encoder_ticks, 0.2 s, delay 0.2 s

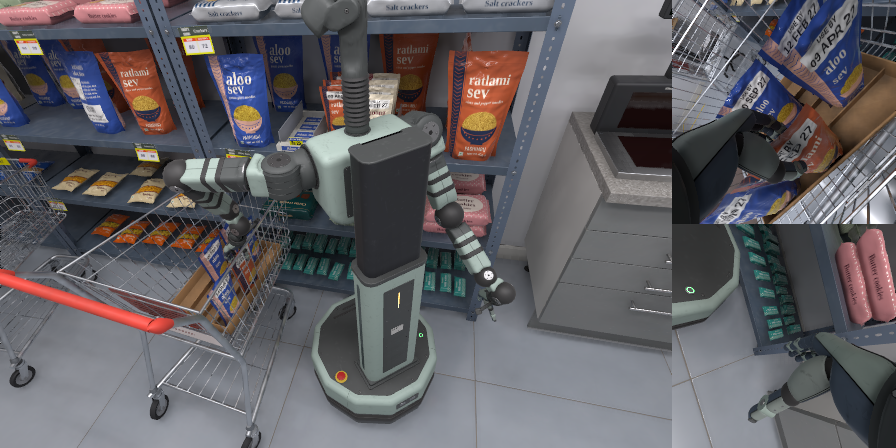R joints -16 12 8 44 16 84 28, -214 -355 490, -19 -13 -97, 94 -30 -15, 81, tips 13 -10 103, 18 89 104, 3 90 105, -11 90 102. L joints 94 55 23 111 26 41 -2, 339 373 640, -15 -16 -98, -70 -68 22, 38, tips 12 -14 104, 18 -65 105, 3 -65 105, -11 -65 103. Torso joints 682. Base. Camera -704 392 1631, 69 -28 -67, -44 -89 -8
1864,2189,2143,2545,2229,3006,2361,81,13,-10,103,18,89,104,3,90,105,-11,90,102,3116,2678,2307,3308,2342,2514,2024,38,12,-14,104,18,-65,105,3,-65,105,-11,-65,103,682,0,0,2048

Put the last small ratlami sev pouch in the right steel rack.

1864,2189,2143,2545,2229,3006,2361,81,13,-10,103,18,89,104,3,90,105,-11,90,102,3083,2661,2312,3282,2316,2514,2023,38,13,-14,104,18,-65,105,3,-65,105,-11,-65,102,682,0,0,2048
